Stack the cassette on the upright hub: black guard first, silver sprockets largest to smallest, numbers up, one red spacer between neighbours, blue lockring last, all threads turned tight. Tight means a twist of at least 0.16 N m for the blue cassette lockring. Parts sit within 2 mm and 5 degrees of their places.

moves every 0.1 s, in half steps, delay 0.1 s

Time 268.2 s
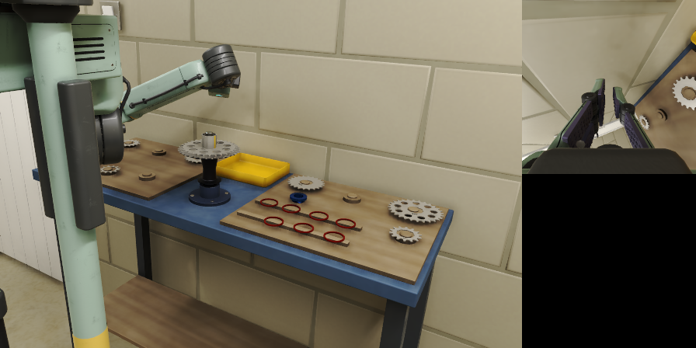C520 R474548552491536593491593463012e398564500

hold
R500500500
hold
hold
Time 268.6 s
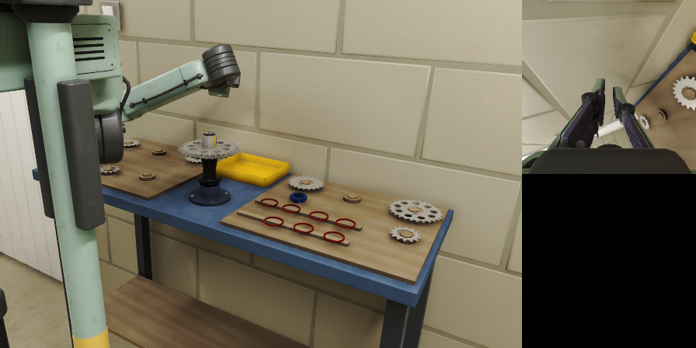C520 R474547551491536593491593464012e398564500

hold
hold
R512500479492502501536e509488507
R528500457484506502500e506430516
R542500434476510504500e502372518
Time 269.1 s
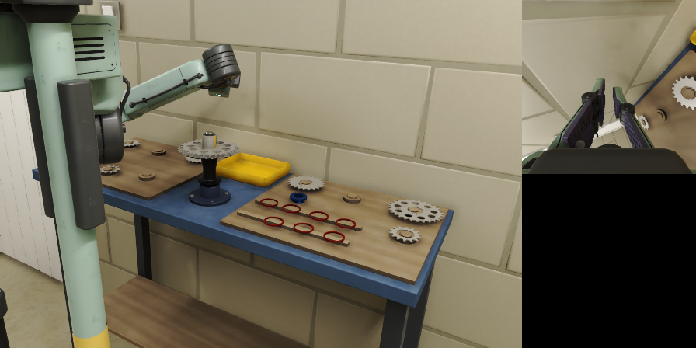C520 R475548550492538592491592462012e399563501

R546502417470510505500e515354513
R551504407466510505500e535374509
R555510404464512505500e545404506
R555524406462512506500e546418502
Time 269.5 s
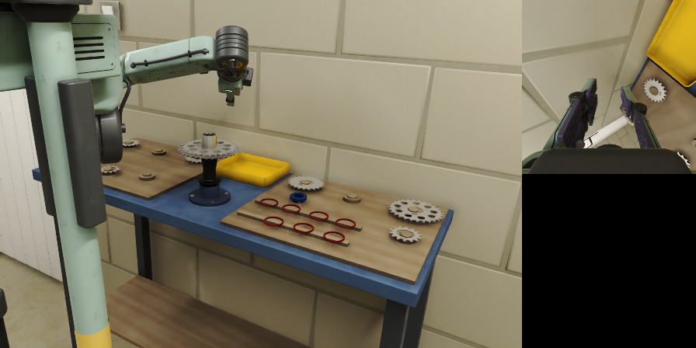C520 R485548533497554584485583446041e402537504

R554540410462512506500e544430498
R552554413464512505500e540434494
R550562415462512504500e539444492
R548562417462512504500e542458494
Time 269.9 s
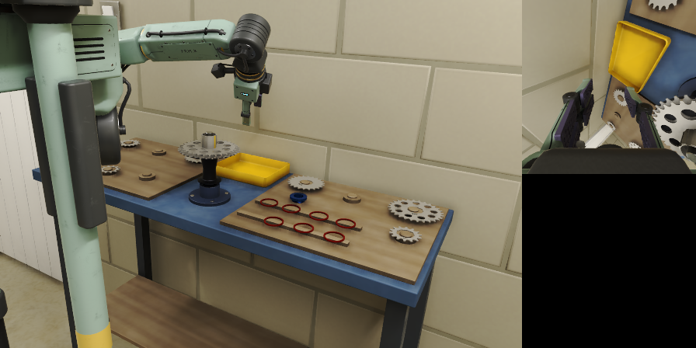C520 R497556514500574568476566428048e412520504

R548562417464514503500e548480499
R550562417464514505500e555512511
R550562415462512506500e558536518
R548562417464512503500e558550518
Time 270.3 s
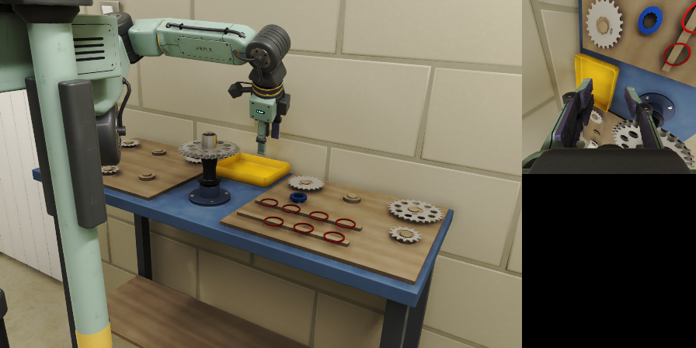C520 R507569496502588547467545417048e423516504

R546562417464512503500e558552515
R543558424464512505500
R538554434464514505500
R526544455466512503500
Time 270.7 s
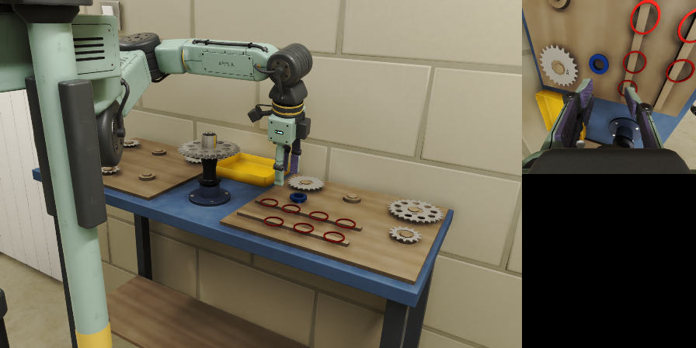C520 R517582479502598522458520411048e436526507

R514534475468510503500
R505518489480508502500
R500506498492504501500
hold
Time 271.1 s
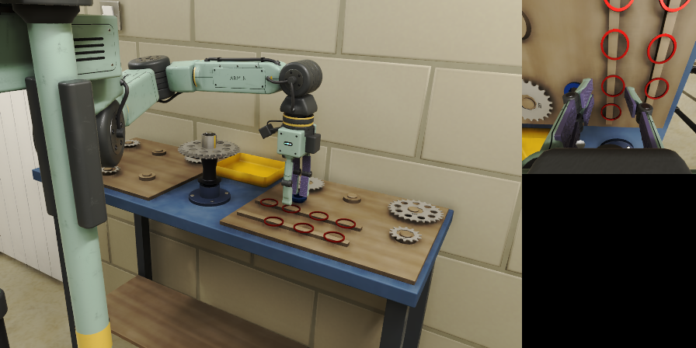C520 R521590472500600500451500413048e439536508

hold
R497506494500502500500
R495514490500504500500
R497518492
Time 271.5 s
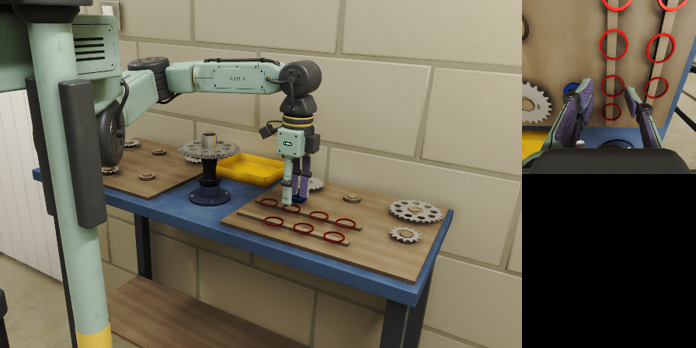C520 R520590472500600500450500413048e438537509

R500518498
R500518498
R498514500e496498500
R500506500e498496500
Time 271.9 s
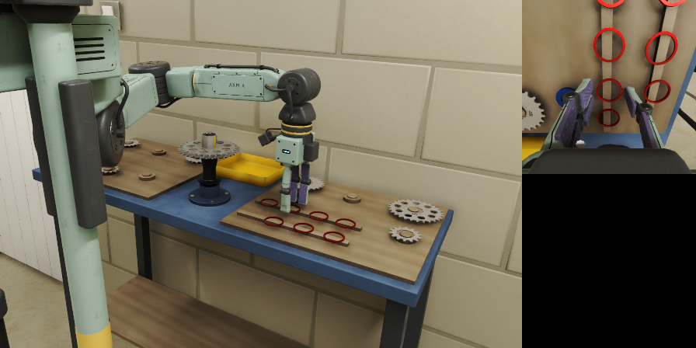C520 R520594471500600500449500414048e438539509

hold
R500500500500500500488
hold
hold
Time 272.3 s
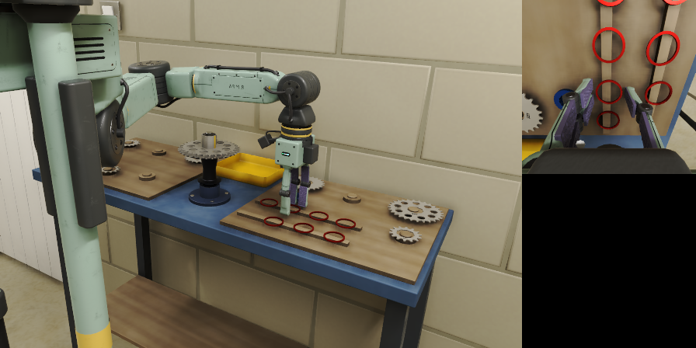C520 R520595471500600500449500414048e438539509

hold
hold
hold
R500498500
R500488500
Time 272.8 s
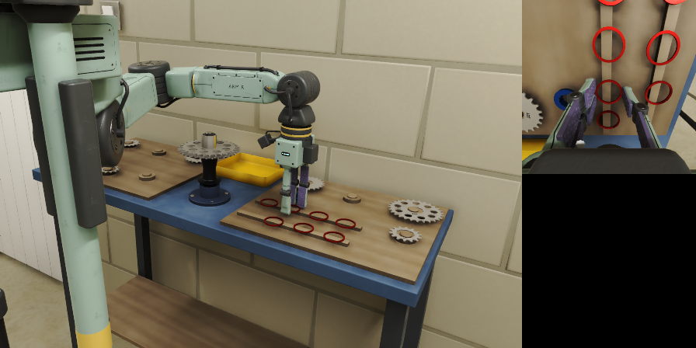C520 R520595471500600500449500414040e438539509

R498474500
R488458505
R477444512
R460436520e454468498
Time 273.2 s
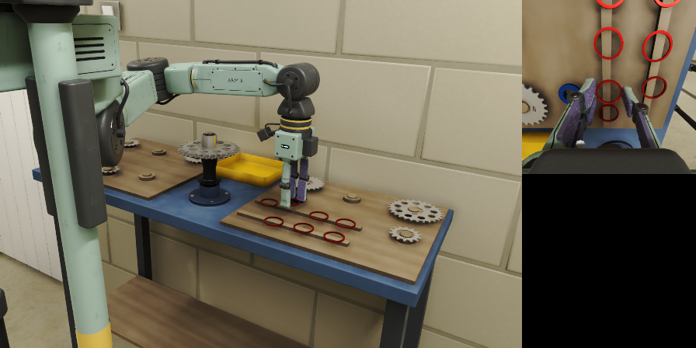C520 R519589471500600500449500414040e437537509

R444432527
R437432530e423454491
R437434530e422440483
R435434530e424452481
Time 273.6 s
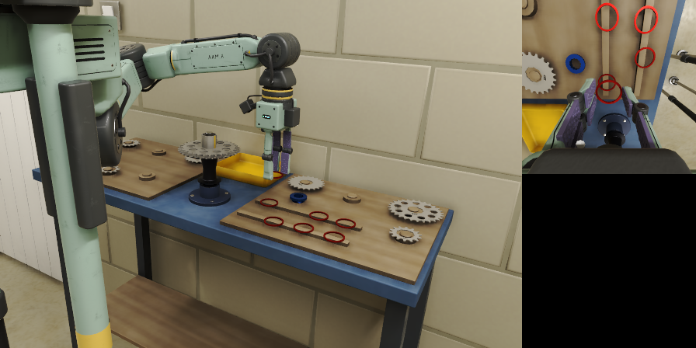C520 R508575477501600500449500414040e424529507

R435436530e428466479
R431440535e419458470
R425448537e416462464
R419462538e414482464
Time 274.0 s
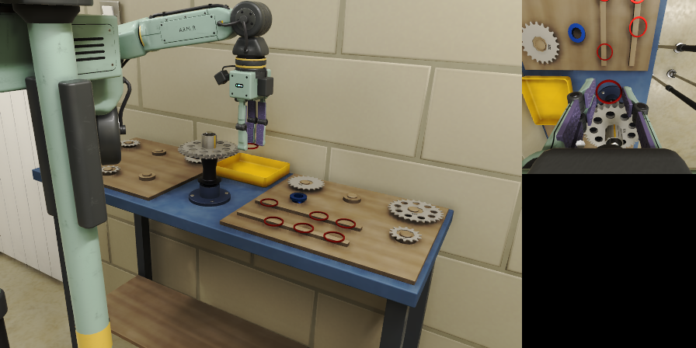C520 R494562483500600500449500414040e407519502

R419480538e414484458
R429494535e424488459
R444502525e445502471
R469510515e471510487
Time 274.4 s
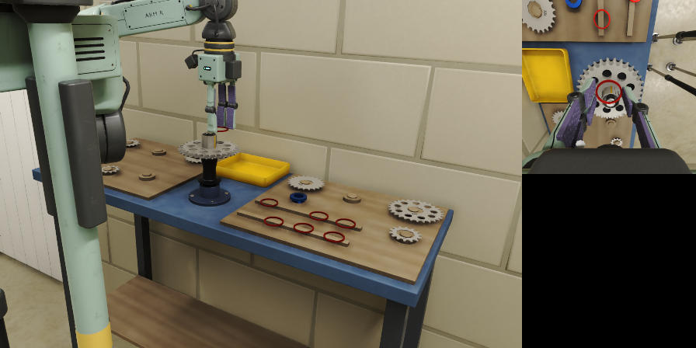C520 R477556491500600500449500414040e389516493

R489512507
R498508502
hold
R500500500
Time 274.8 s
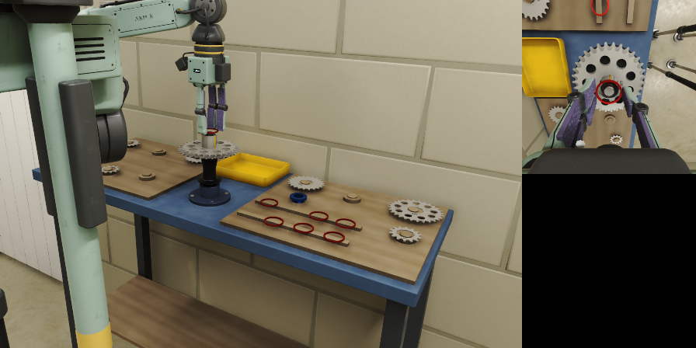C520 R473558493500600500449500414040e385518492

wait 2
R500504500
R498512500
R498518500
R500520500
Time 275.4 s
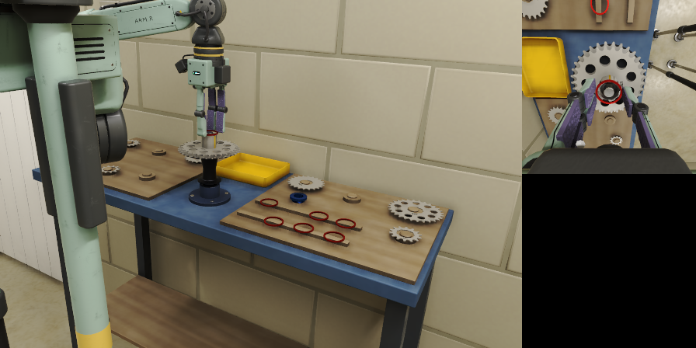C520 R473560493500600500449500414040e385518492

R500522500
R500524500
R500524500
R500522500
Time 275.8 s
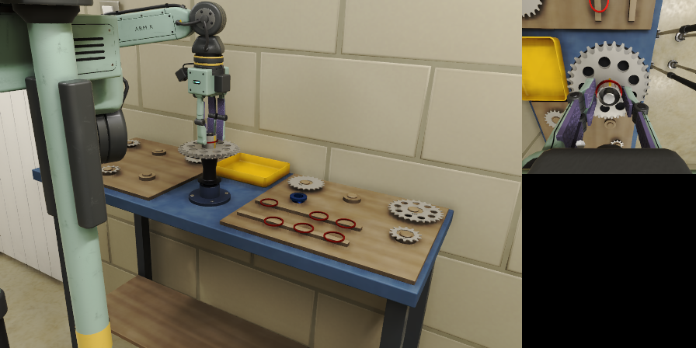C520 R473564493500600500449500414040e384521492

R500514500
hold
hold
R500500500500500500510
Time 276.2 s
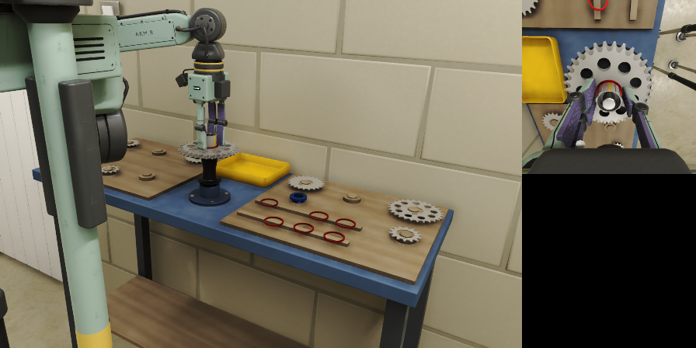C520 R473567493500600500449500414040e384523493

R500500500500500500509
hold
hold
R500496500500500500540
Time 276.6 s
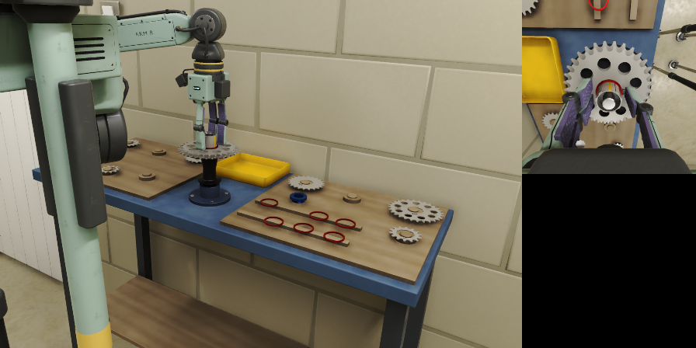C520 R473567493500600500449500414049e384523493

R500478500500500500540e502484496
R506460499500500500540e508474497
R536462495500500500540e537470512
R569480487500498500540e567468526
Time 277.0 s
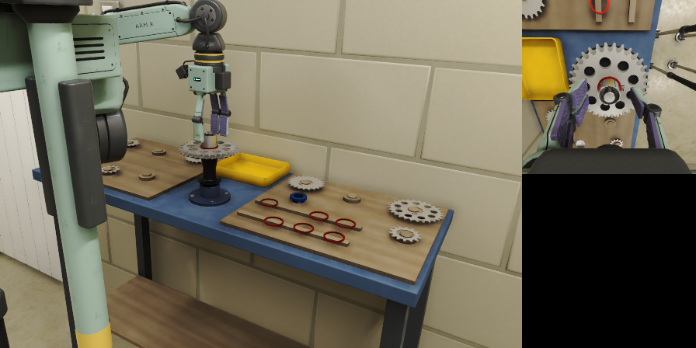C520 R474561493500600500449500414068e385520492

R591504483500496500540e585474532
R597520483500496500539e594484533
R597528483500496500500e595490529
R599530482500496498500e597496525
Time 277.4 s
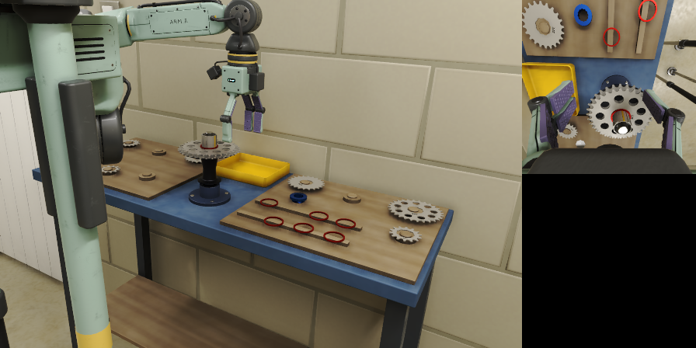C520 R493562489499600500451499413103e402514499

R603532482502496498500e600498520
R599530482502496498500e600498512
R599530480500494498500
R601530480
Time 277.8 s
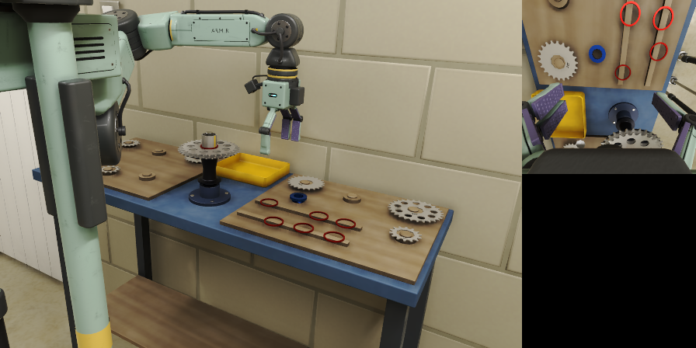C520 R515569486499600500454500411120e424513503

R599530484502496498500e598514499
R599530482502496498500e598510491
R601530482502496498500e597516487
R599532482500496498500e595522483
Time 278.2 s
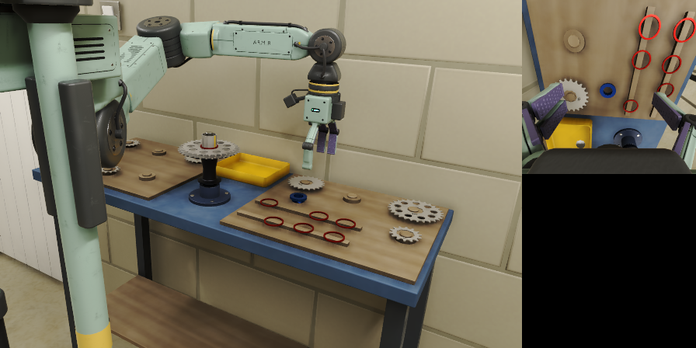C520 R536575482499600500457500410120e446516503

R599532482500496498500e592522477
R601530482502494498500e591520469
R599530482502494498500e593522463
R599532482e588530459
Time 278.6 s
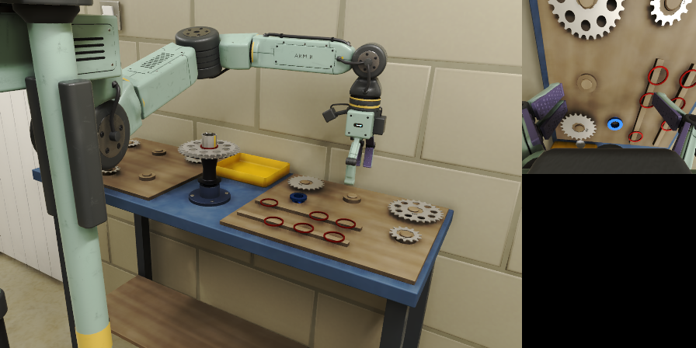C520 R558581478499600500461500408120e467520498

R599532484500496498500e588528451
R599532484500496498500
R591530485502496498500
R575530487502496498500
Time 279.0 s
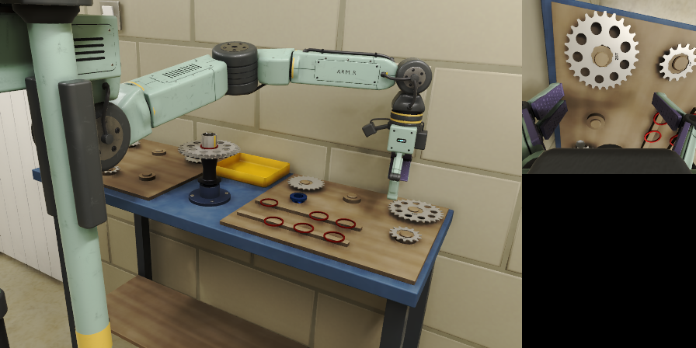C520 R579588475499600499463499407120e488526487

R552528493
R530530497
R512518501
hold
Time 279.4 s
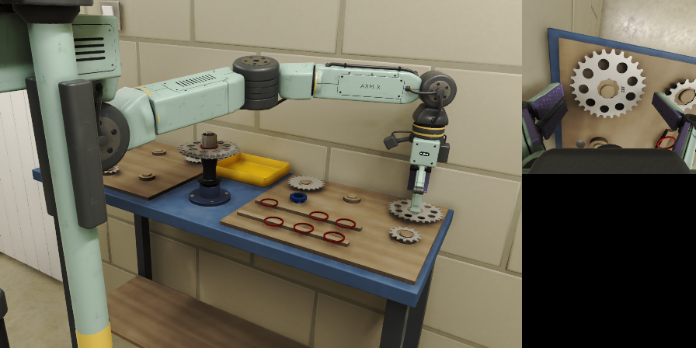C520 R589594473499600499465499406120e499532478

R500500500
hold
R500504500
R500514500
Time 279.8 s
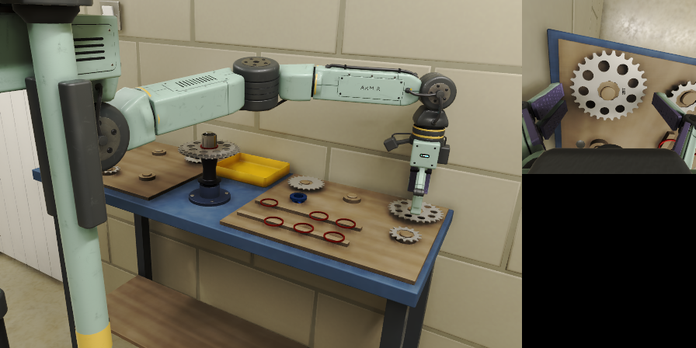C520 R589594473500600500465500406120e499533478

R502526500
R502526500e500508500
R500516500e500500500
R498506500
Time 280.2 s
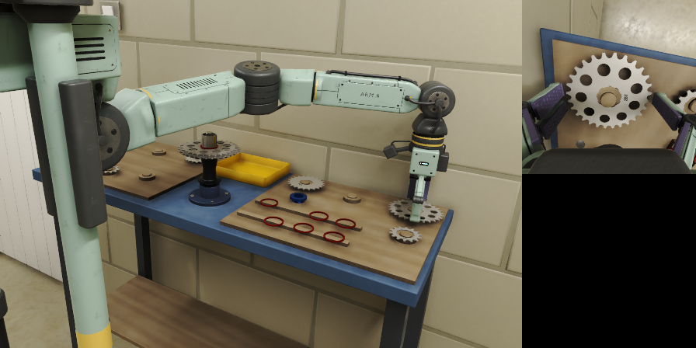C520 R589598473500600500465500406120e499534478

R500502500
hold
R500500500500500500487
R500500500
hold
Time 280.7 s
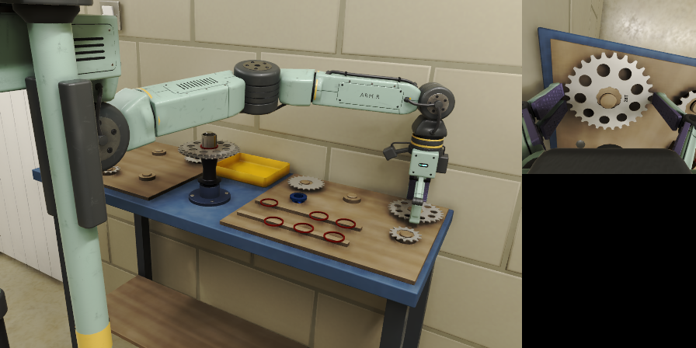C520 R589599473500600500465500406119e499534478

hold
hold
hold
R500498500
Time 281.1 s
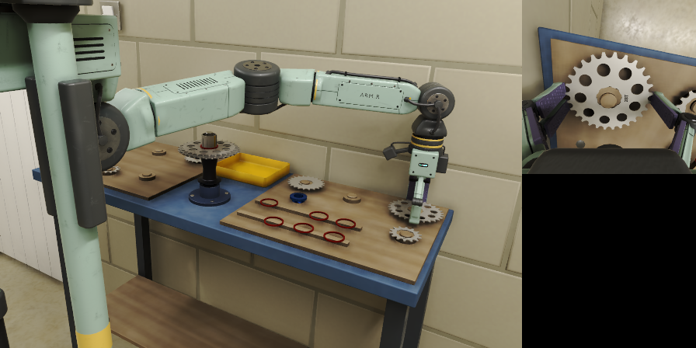C520 R589599473500600500465500406115e499534478

R500486500
R496472500
R476458504500502500500
R453450509
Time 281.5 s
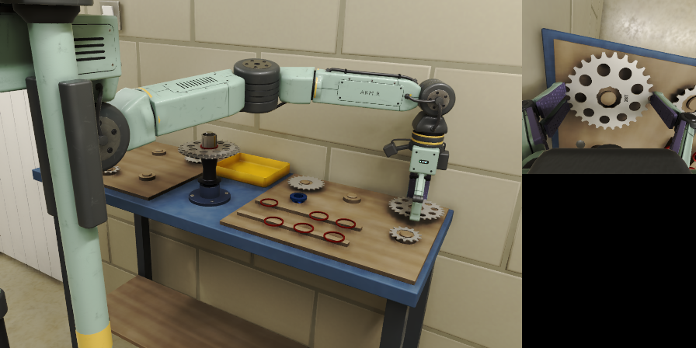C520 R589596473500600500465500406115e498533478

R425452515500504500500e431460557
R403456519e414458565
R393462520498504502500e405464561
R391464521498504502500e405466553
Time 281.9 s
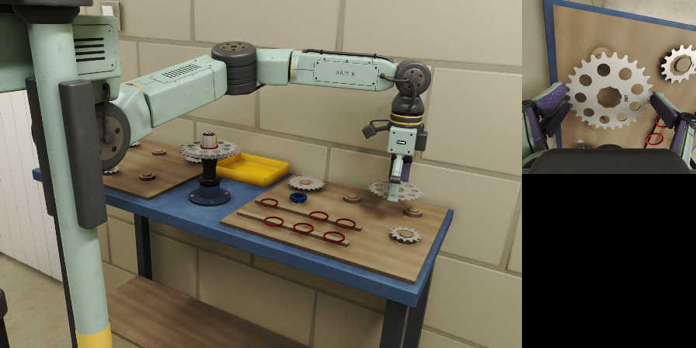C520 R574586475501600501462501407115e485525489

R393466518498504502500e402470546
R395464518498504502500e405474537
R391464521498506502500e399476532
R391464521e398476524
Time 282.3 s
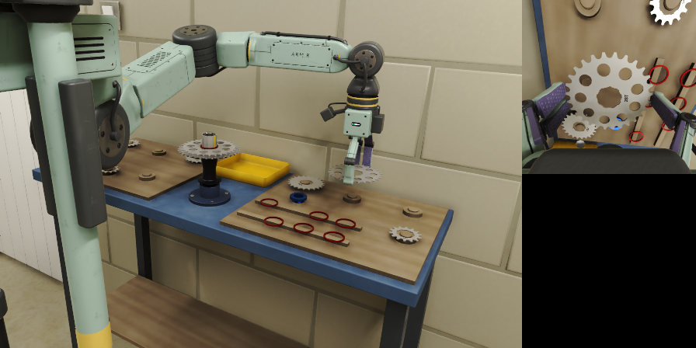C520 R552579479501600501459501409115e463518499

R391464521498504502500e397478518
R393464518498504504500e399482512
R395464518498504504500e398486506
R393464520500504502500e395486498
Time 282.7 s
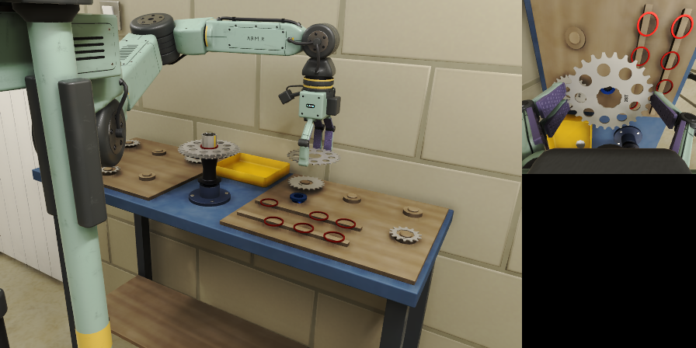C520 R529571483501600500456501410115e440514503

R393464520500506502500e393488492
R393468520e394496488
R391472521498504502500e392502482
R391476521498504502500e391512478
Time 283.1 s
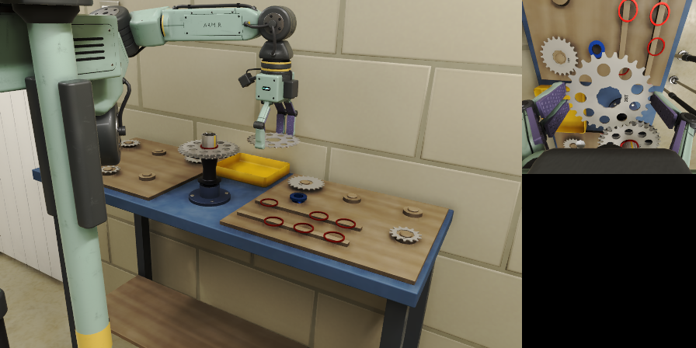C520 R506564487501600501453501412115e417512502

R389484519498504502500e393518472
R391492521498504502500e396524468
R407500517498504502500e413524468
R433504513500504502500e437520474
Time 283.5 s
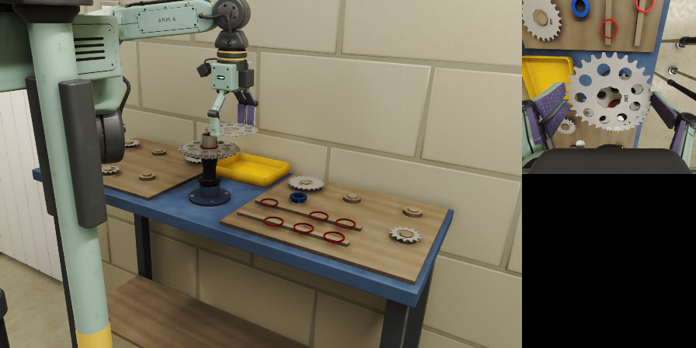C520 R483560491501600500451501413115e394516496

R459508508
R482510504
R494508501
hold
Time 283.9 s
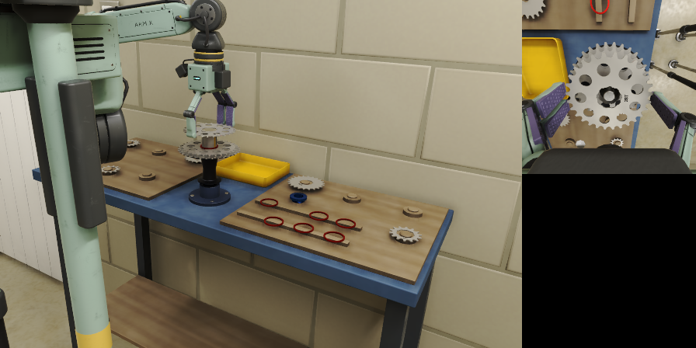C520 R473562493500600501449500414115e385519492

hold
hold
R502504502
R500510502
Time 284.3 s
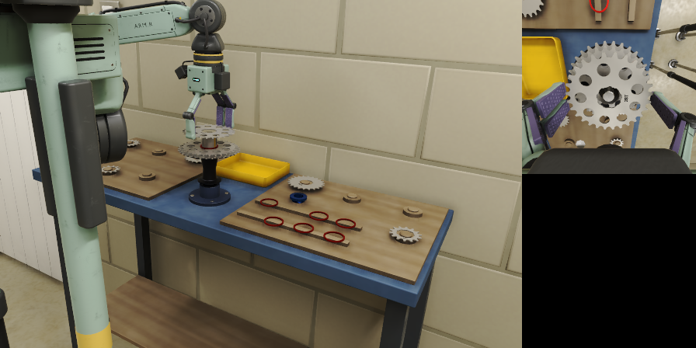C520 R473563493500600500449500414115e384519492

R500512502
R500510500
hold
hold
R500504498
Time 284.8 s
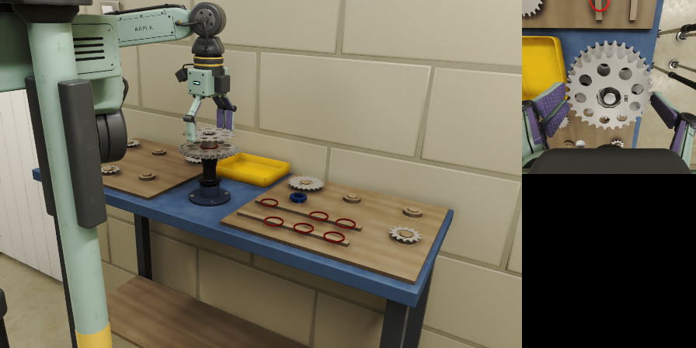C520 R473564493500600500449500414115e384521492

R500502496
R500504496
R500504498
hold
hold
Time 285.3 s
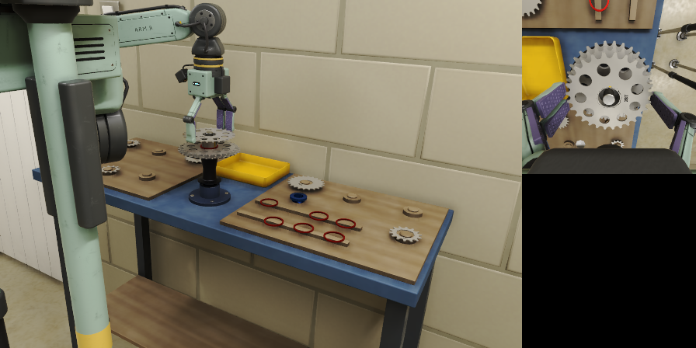C520 R473565493500600501449501414115e384521492

hold
R500512500
R500522500
R500526500
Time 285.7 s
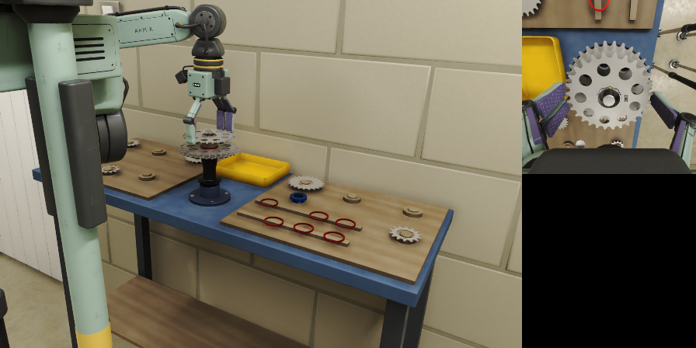C520 R473566493500600501449500414115e384521492

R500526500498500500510e496508500
R500516500
hold
hold
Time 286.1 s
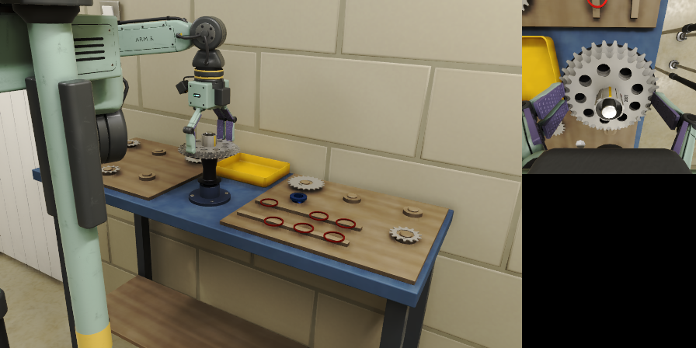C520 R473571493500600500449499414120e384523493

R500496500
R500480500
R504460496500500500460
R522454478500500500460
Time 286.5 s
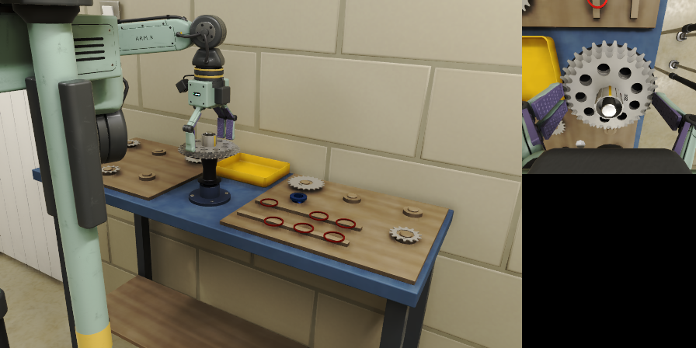C520 R473569493500600500449500414120e384523492

R542462456500500500460e543460512
R557486440500500500460e558462518
R564508434500500500460e569472524
R564528434500500500460e573482525
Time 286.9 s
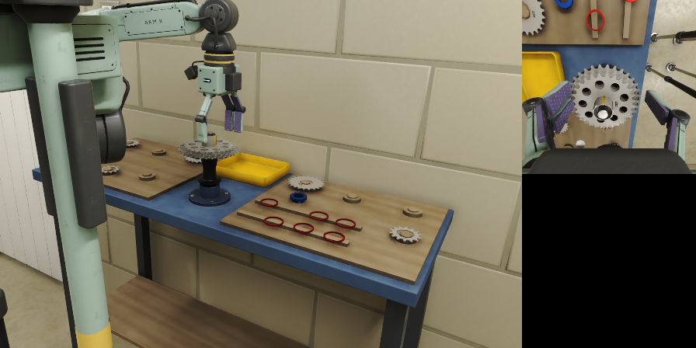C520 R481562485500600500449500414100e392515495

R562544436500500498460e575488523
R558554438500500498466e577496523
R555558442e583522528
R555560440e589542532
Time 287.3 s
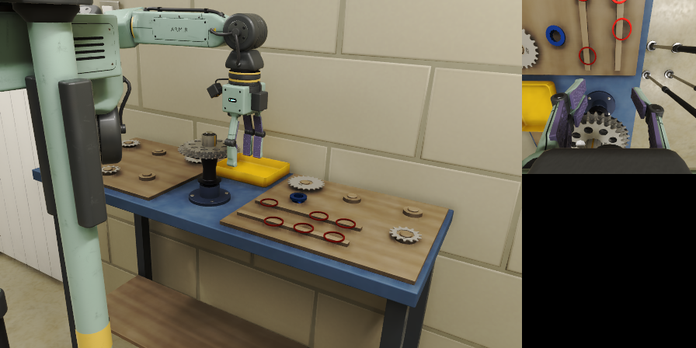C520 R494570471499600501449500414063e409512500

R555560442
R549556447
R542550456
R529542469
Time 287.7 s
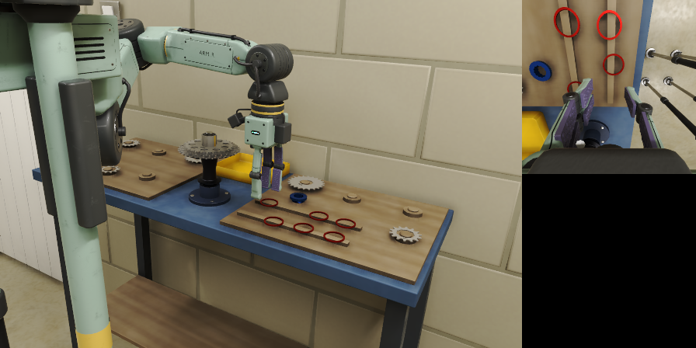C520 R506583459499600501449500414048e428518505

R515532485
R505520493
hold
hold
